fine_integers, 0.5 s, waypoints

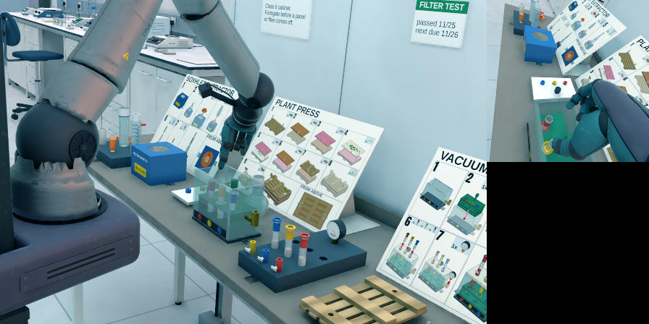R 585 144 954, -11 22 -97, 76 65 6, 33, tips 15 13 124, 15 80 125, 6 43 74, -10 40 65, -22 39 60. Base. Camera -375 -707 1340, 74 61 -29, 65 -76 7
58475,14401,95446,-12171,-26758,-2306,3331,1484,1339,12429,1496,8001,12545,641,4341,7387,-970,4022,6540,-2152,3883,5969,0,0,0

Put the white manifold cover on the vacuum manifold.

61411,19148,95413,-18250,-21675,-7306,3320,1465,1376,12465,1485,8024,12552,642,4342,7400,-976,4054,6512,-2128,3875,5974,5,12,0
